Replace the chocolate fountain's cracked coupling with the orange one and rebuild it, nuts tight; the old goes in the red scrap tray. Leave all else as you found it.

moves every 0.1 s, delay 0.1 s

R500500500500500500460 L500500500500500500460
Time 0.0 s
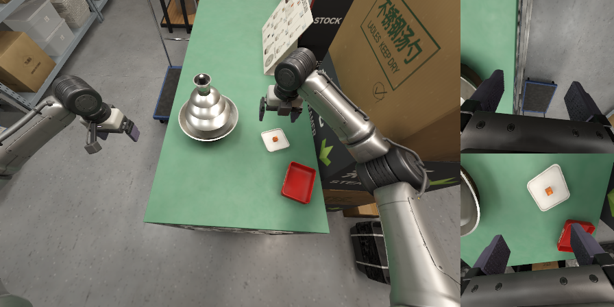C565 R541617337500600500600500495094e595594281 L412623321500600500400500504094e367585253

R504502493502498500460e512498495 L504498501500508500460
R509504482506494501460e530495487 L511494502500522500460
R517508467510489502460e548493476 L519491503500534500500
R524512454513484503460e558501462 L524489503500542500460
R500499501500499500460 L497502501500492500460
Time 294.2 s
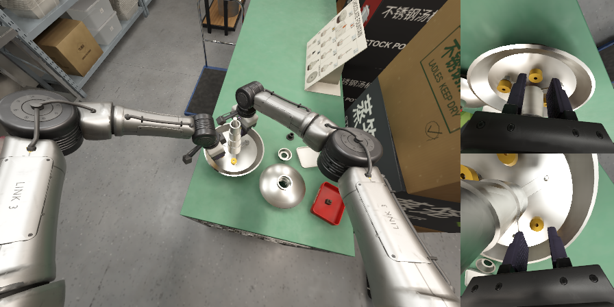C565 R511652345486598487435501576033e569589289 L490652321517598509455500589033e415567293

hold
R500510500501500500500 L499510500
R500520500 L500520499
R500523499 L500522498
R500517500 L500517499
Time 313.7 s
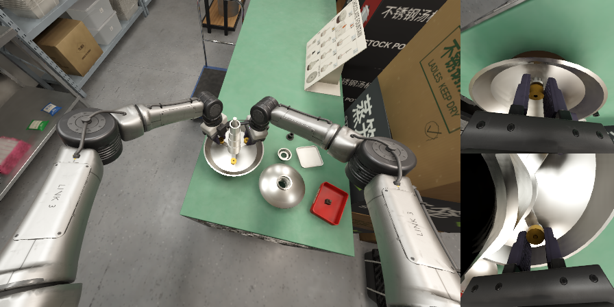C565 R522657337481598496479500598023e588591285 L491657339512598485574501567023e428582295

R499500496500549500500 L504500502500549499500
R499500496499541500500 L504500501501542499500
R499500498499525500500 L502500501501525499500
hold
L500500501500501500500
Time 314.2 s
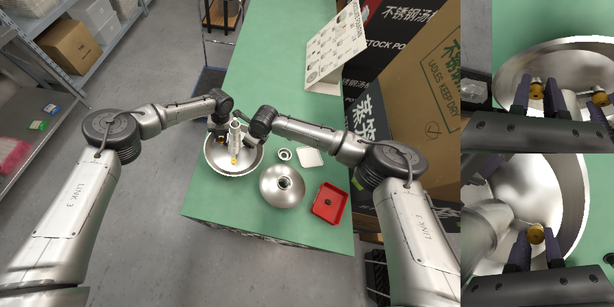C565 R522657335484598511554500584023e593591283 L493657340499598481600500495023e438583296

R500500500500500500500
hold
hold
R500500500500500500510 L500500501500500500510
hold
hold
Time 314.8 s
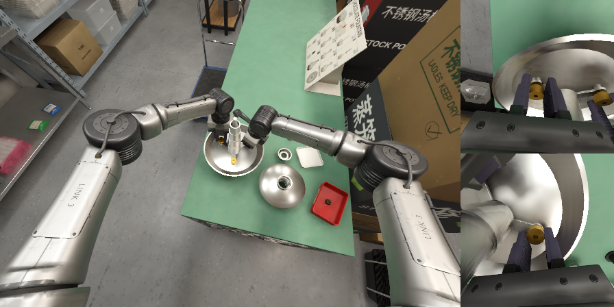C565 R522657335484598511555500583025e593592283 L493657340498598480600500494023e438583296

hold
hold
hold
R500500500500498500500 L500500499500498500500
R501500501500489500500 L499500500501489500500
R501500502500478500500 L498500500501477500500
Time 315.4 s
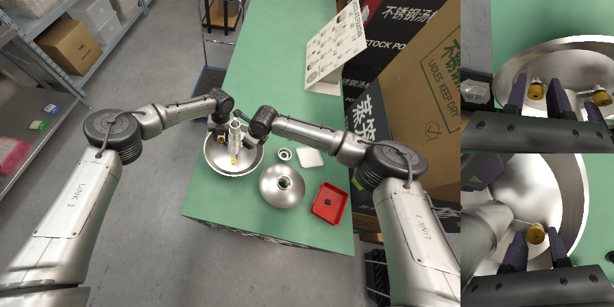C565 R522657335484598511554500584033e593592283 L493657340499598480600500495033e438583296

R501500504500464500500 L496500499500463500500e484498499
R500500504500452500500 L495500498500453500500e480496499
R499499505500446500500 L495500498500447500500e477495498
R499499505500444500500 L496500497500444500500e476495497
R498500505500444500500 L497500496500444500500e476494496
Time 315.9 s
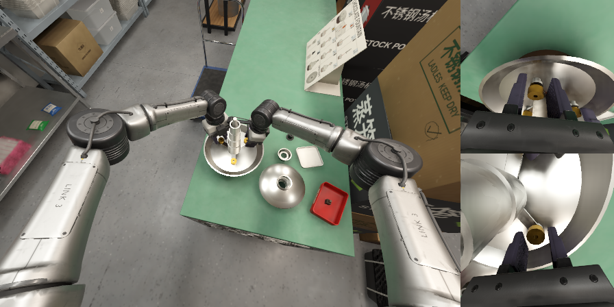C565 R522657337481598498488500599033e589591284 L491657339511598485580500560033e429582295

R498500504500445500500 L497500495500445499500e480492498
R496500504500446500500 L498500495500446499500e485491499
R496500503500448500500 L499500495500448500500e488490498
R496500502500451500500 L500500495499451500500e493491499
R497500501501454500500 L501500496499454500500e499492501
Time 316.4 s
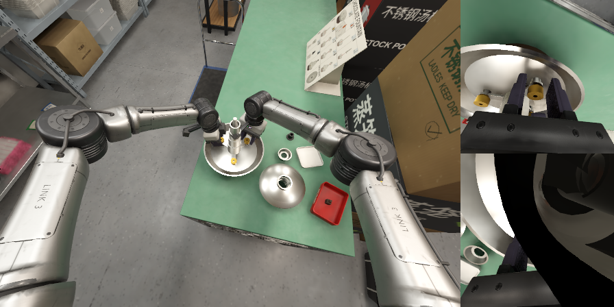C565 R521657339491598482410500544033e576590288 L490657337519598502493500600033e420578294

R497500501501466500500 L502500497500466500500
R498500501500484500500 L501500498500483500500
R500500500500496499500
hold
hold
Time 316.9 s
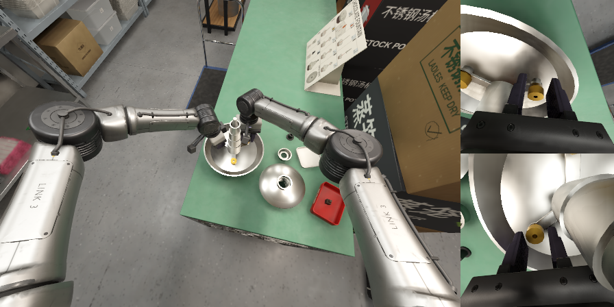C565 R519657339501598481400500497033e570589289 L490657335516598510447500585033e419575294

hold
R500500500500500500467 L500500500500500500467
hold
hold
hold
hold
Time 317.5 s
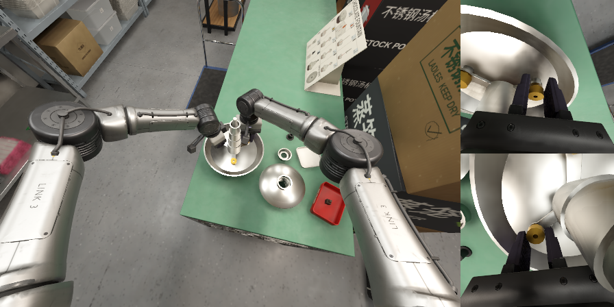C565 R519657339501598481400500497025e571589289 L490657335516598510447500585024e419575294

hold
R500500500500502500500 L500500501500502500500
R501500500500511501500 L500500501500511500500
R502500500500523501500 L500500502500523500500
R503500499500536500500 L500500504500536500500
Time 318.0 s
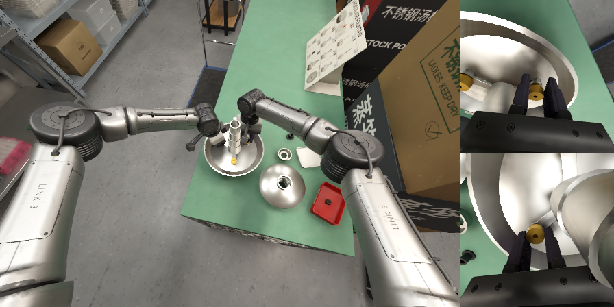C565 R520657339499598481400500508024e571590289 L490657336517598508457500590024e419576294

R504500498500545500500e520501496 L500500505500546500500e505506501
R504500497500551500500e524500495 L501500505500551500500e510507501
R503500497500553500500e525501494 L502500505500553500500e514508501
R503500496500554500500 L503500505500554499500e517509502
R502500495500556500500 L504500504500556499500e521507503
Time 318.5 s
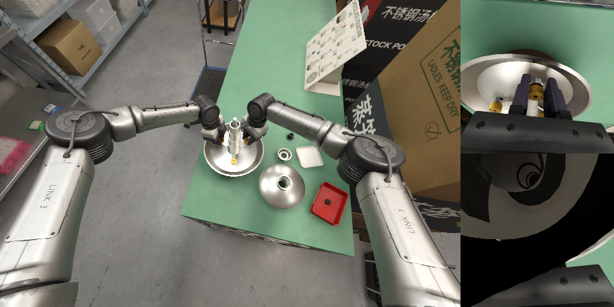C565 R522657338485598489442500581024e582591286 L490657338517598492541500591024e423580294

R501500495500556500500 L505500503500556500500e525506503
R500500495500555500500 L505500503500555500500e525505502
R499500495500551501500 L505500502500552499500e523503502
R498500496500546501500 L505500501500547499500e519501501
R498500497500534500500 L504500500500534500500
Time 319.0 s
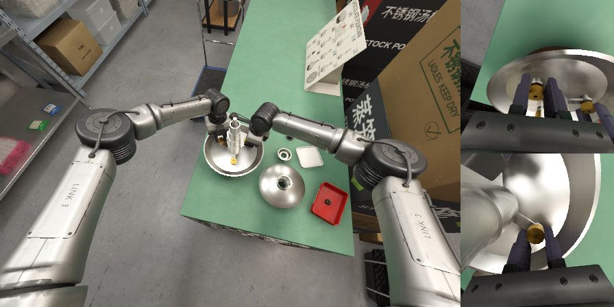C565 R522657336482598507535500594024e592591284 L492657340503598481599500516024e435583296

R499500499500517500500 L502500500500516500500
hold
hold
R500500500500500500510 L500500500500500499510
R500500500500500500509
hold
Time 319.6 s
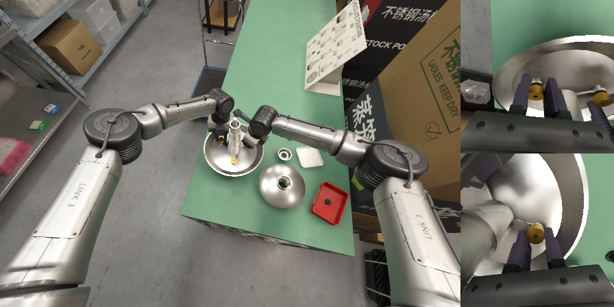C565 R522657335484598511555500583024e593591283 L493657340499598481600500494024e438583296

L500500500500500500500
hold
hold
R500500500500498500500 L500500500500498500500
R500500501500489500500 L499500500500489500500
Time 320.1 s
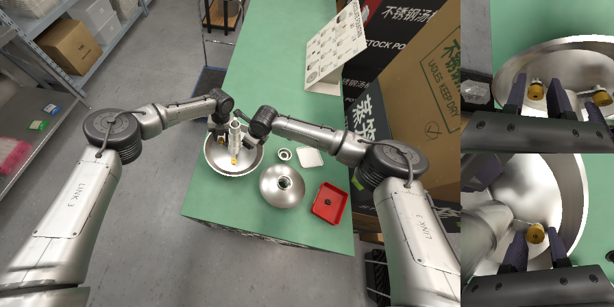C565 R522657335484598511555500583033e593591283 L493657340499598481600500494034e438583296

R501500502500477500500 L498500500500477500500
R501500504500463500500 L496500499500463500500e484498499
R501500505500453500500 L495500498500453500500e479496499
R499500505500447500500 L495500498500447500500e476495498
R499500505500444500500 L495500497500444500500e476495498
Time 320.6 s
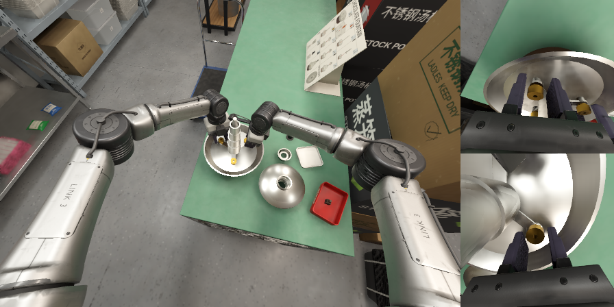C565 R522657337481598502508500600033e591591284 L492657339508598482590500543034e432582295

R498500505500444500500 L496500496500444500500e477494497
R498500505500445500500 L497500496500445500500e480493497
R496500503500446500500 L499500495500446500500e485491498
R496500503501447500500 L500499495500448500500e489490499
R496500502501450500500 L500500495499451500500e494490500
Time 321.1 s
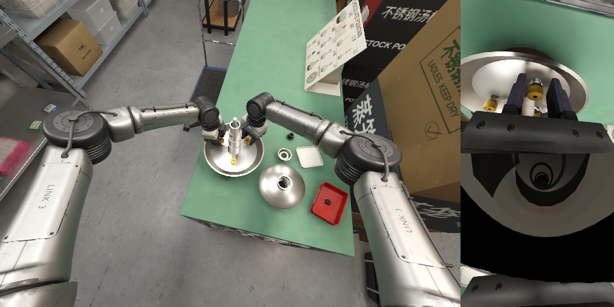C565 R521658339488598484420500561033e579590287 L490658337519598498512500599034e421579294

R496500501500455500500 L501500496499454500500
R497499501500466500500 L502499497500466500500
R499500501500484500500 L501500498500483500500
hold
hold
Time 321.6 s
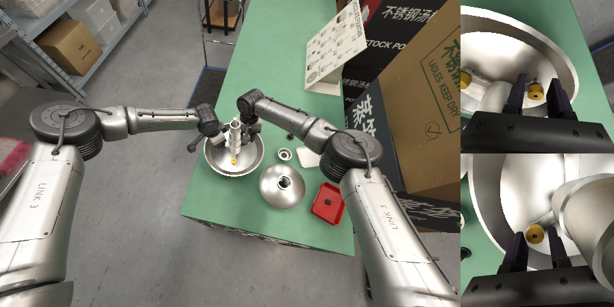C565 R519657340500598481400500497033e571590289 L490657335516598510448500585034e420575294

hold
R500500500500500500467 L500500500500500500466
hold
hold
hold
